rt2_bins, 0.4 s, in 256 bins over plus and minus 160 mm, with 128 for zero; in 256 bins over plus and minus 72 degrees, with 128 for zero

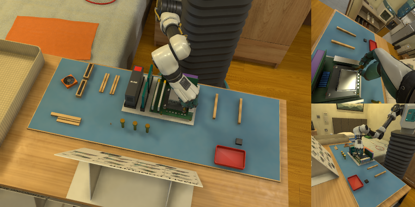R 554 -244 98, -1 0 -100, 66 76 0, 10, tips 14 35 123, 23 60 125, 6 59 125, -10 40 62, -21 39 56. Base. Camera 1210 -506 1113, -54 12 -83, 15 99 5

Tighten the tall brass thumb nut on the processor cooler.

0 128 128 128 128 128 46 255 128 128 128 128 128 128 128 128 128 128 128 125 128 128 126 128 128 128
